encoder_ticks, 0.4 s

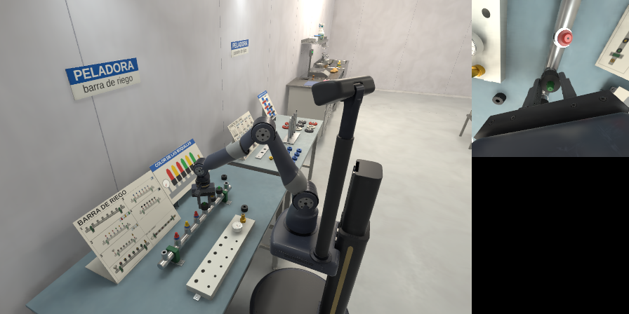R joints -17 37 83 0 59 -106, 516 136 109, 1 0 -100, 84 54 1, 36. Torso joints 505. Base. Camera -69 985 925, 38 -80 -47, -90 -43 -1
1860,2474,2990,2049,2722,839,36,505,0,0,2048

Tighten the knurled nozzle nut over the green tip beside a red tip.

1862,2475,2991,2052,2722,1468,26,505,0,0,2048
